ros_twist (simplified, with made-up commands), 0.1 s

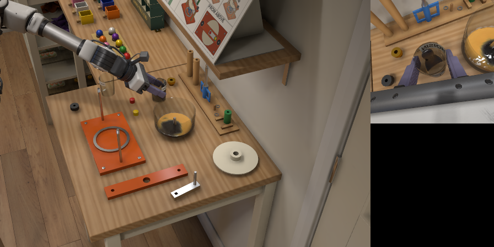R 773 119 71, 75 -12 -64, -16 -99 0, 50. Base. Camera 347 -1037 1028, 30 68 -67, 92 -40 2

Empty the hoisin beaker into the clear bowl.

twist: {linear: {x: -0.004, y: 0.001, z: -0.070}, angular: {x: 0.00, y: 0.00, z: 0.00}}
gripper: {position: 0.040}
cmd_vel: {linear: {x: 0.000, y: 0.000}, angular: {z: 0.00}}
